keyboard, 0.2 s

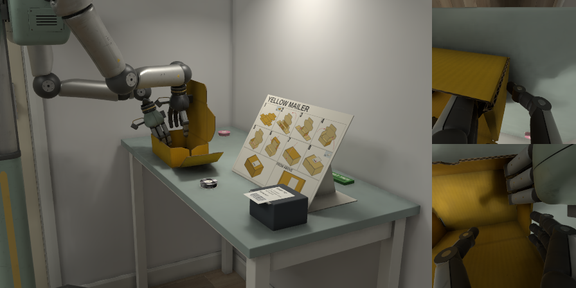R -141 420 1769, 2 99 17, -39 -14 91, 91, tips 0 -56 145, 23 54 147, 0 53 147, -23 54 147. L -218 497 1800, 34 94 -4, -38 18 91, 6, tips 0 13 144, 23 -12 146, 0 -11 146, -23 -12 146. Base. Camera 526, 0 27 96, 100 0 0

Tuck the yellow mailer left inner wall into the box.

R> d1 f5 w3 k1 j3 L> x6 ring 0 -1 0
